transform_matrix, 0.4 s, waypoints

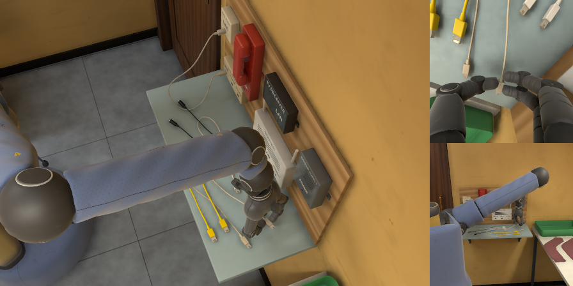R 377 -956 37, 11 -13 -99, 99 0 11, 6, tips 0 -17 159, 15 12 160, -15 13 161. Base. Camera -102 -1177 1238, 41 34 -85, 64 -77 0
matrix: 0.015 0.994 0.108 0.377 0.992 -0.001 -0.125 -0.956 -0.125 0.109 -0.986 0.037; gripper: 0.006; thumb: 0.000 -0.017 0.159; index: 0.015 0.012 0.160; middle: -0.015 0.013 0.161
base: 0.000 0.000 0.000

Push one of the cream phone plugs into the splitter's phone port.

matrix: -0.042 0.992 0.116 0.371 0.991 0.056 -0.120 -0.928 -0.126 0.110 -0.986 0.063; gripper: 0.000; thumb: 0.000 -0.013 0.157; index: 0.015 0.010 0.159; middle: -0.015 0.009 0.159
